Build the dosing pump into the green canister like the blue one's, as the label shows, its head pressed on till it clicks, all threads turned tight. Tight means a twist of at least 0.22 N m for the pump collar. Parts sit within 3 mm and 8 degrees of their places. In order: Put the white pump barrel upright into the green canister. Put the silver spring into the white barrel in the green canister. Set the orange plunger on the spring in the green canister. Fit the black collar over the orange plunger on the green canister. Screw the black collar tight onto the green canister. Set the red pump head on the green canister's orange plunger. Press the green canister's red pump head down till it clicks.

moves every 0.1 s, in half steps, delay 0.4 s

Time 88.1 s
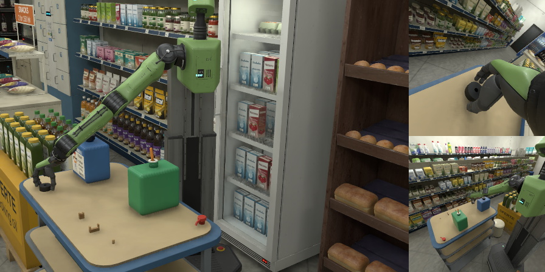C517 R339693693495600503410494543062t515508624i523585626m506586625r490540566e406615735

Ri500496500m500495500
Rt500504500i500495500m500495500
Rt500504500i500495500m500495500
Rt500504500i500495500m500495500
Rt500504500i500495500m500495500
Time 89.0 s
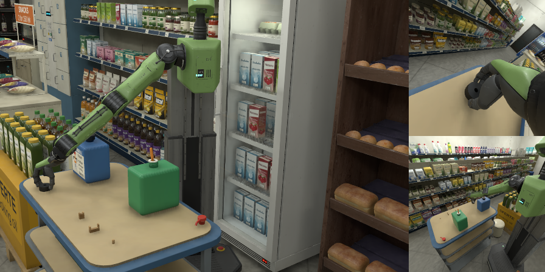C517 R339693693495600503410494543043t515517624i523576626m506575625r490540566e406615735

Rt502522496i499492498m500491498r500500497
R500494500500502500500t502522495i499490498m500490497
R500484500500508500500t501516497i499491498m500491498r500500497
R500470500500514500500r500500497
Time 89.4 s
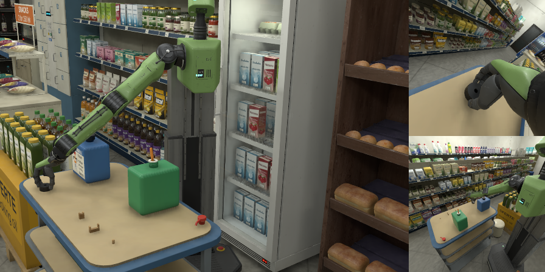C517 R339693693495600503410494543041t515517624i524574626m506574625r490540566e406615735

R500458498500520500500
R500452500500524500500r500501497
R502454500500524500500
R502466502500516502500
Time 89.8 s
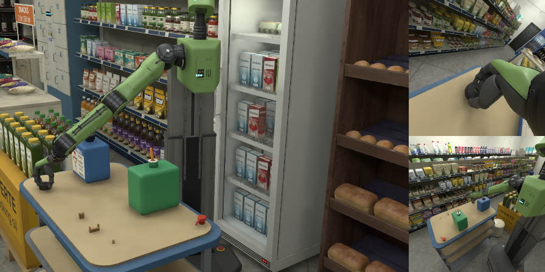C517 R339690693495600503413494548040t515519624i524573625m506574625r490541562e405613734

Rr500501497
R502496502500502500500
R502500500
hold
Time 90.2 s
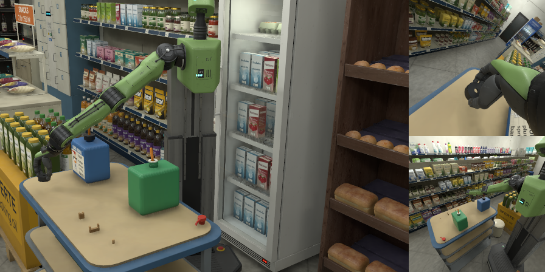C517 R339681693495600503421494561040t515519624i524573625m506573625r490541559e404610732

R508498491502494500500
R521490476502488498500
R537484461504480499500
R551480452506472499500
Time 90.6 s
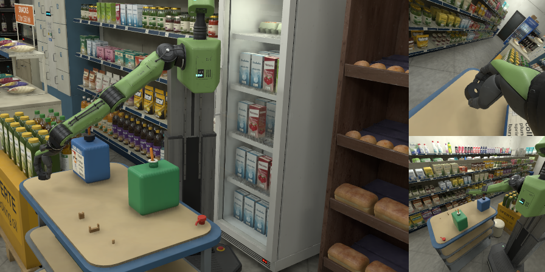C517 R339680693495600503422494562040t515519624i524573625m506573625r490542556e404609732

R562478450506466499500
R563474452505464497500
R566472457505466497500t501518496i499491498m500491497r500501500
R568470459502466498500t501516497i499492499m500492498
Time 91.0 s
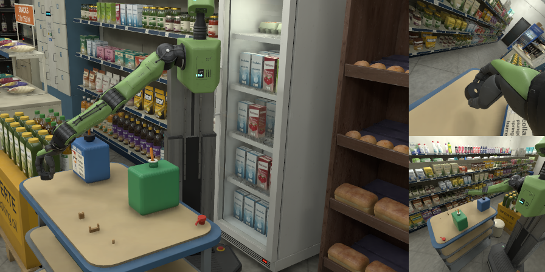C517 R347677685495600506414493550040t515519624i524573625m506573625r490542556e405614735

R568470461502464498500t501517497
R569470466502464498500t501520496i499491498m499490497
R570468470500466498500t501521496i498490498
R571466474500466498500t501522495i498489497
